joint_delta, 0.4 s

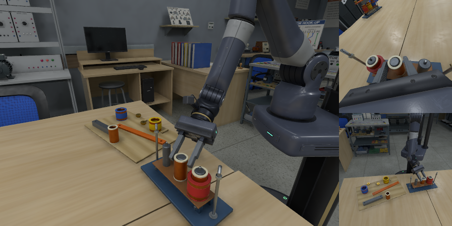R joints -14 51 110 127 44 18, 498 239 858, 47 69 -55, 83 -56 0, 44. Torso joints 504. Base. Camera 540 636 1160, -2 -92 -39, -100 2 1

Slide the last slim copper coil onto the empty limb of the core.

R510455521468489531500
